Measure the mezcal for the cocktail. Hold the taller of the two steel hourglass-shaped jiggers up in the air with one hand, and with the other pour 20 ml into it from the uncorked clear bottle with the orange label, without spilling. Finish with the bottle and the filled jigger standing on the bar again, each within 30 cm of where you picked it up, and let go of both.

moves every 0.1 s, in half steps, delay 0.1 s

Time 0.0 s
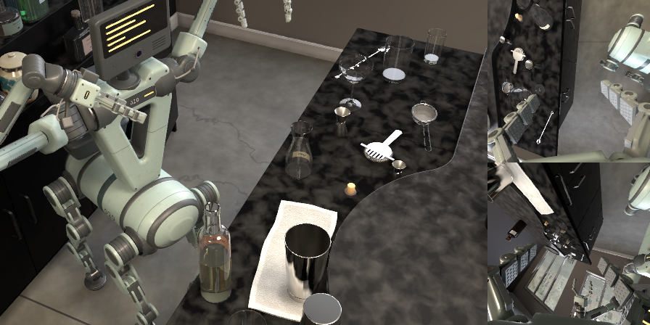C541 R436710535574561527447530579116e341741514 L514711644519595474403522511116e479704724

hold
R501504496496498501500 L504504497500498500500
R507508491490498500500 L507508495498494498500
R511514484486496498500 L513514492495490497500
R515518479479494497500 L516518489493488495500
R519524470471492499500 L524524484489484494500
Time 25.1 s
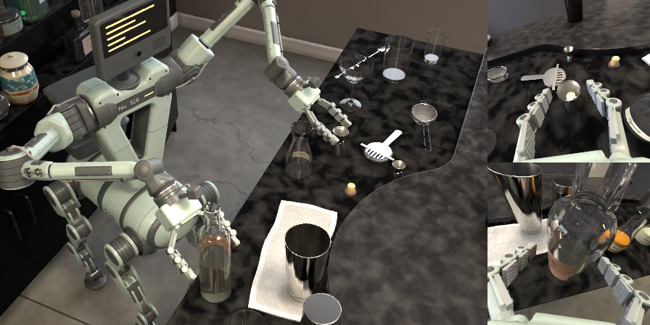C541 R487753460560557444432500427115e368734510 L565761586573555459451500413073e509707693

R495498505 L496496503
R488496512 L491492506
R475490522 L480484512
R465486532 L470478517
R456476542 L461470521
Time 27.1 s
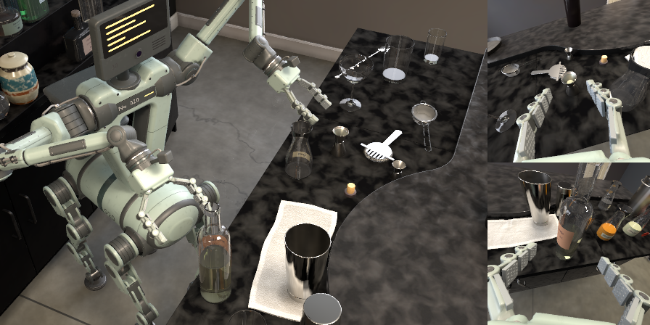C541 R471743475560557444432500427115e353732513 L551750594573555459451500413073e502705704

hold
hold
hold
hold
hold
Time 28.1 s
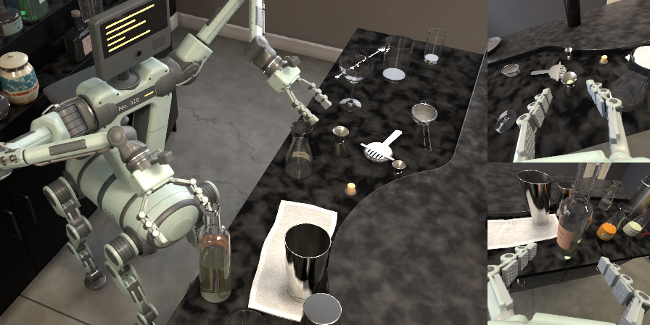C541 R471742475560557444432500427115e353732513 L551750595573555459451500413073e502705704

hold
hold
hold
hold
hold
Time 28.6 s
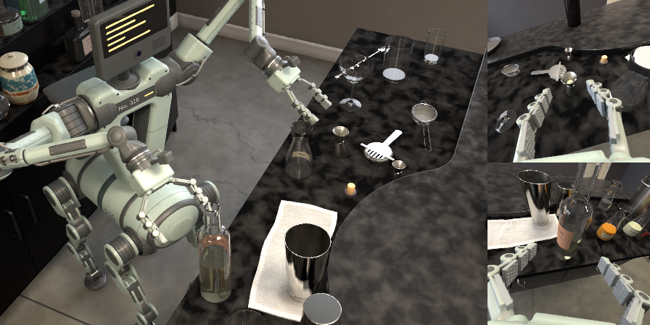C541 R471742475560557444432500427115e353732513 L551750595573555459451500413073e502705704

done
